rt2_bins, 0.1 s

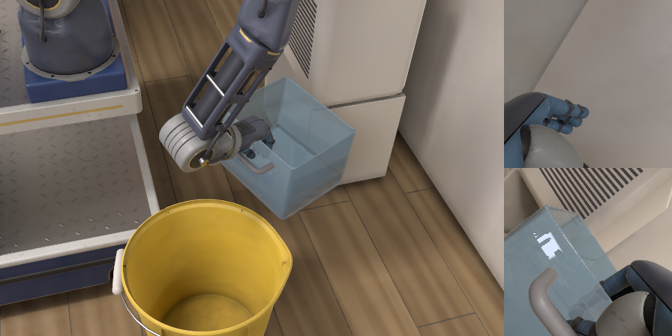R 497 -258 315, 33 18 -93, 82 44 37, 0, tips 13 28 105, 17 40 104, 3 41 104, -10 40 102. L 666 66 767, 56 -82 -11, -81 -57 9, 81, tips 13 10 103, 18 -89 104, 3 -89 105, -11 -90 102. Camera 223 -1080 1153, 22 66 -72, 96 -28 3

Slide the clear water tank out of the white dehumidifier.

0 129 118 143 128 128 128 255 126 128 128 128 129 129 128 128 128 128 128 128 128 128 128 128 128 128 0 128 128 128 128 128 128 128 128 128 128 128 128
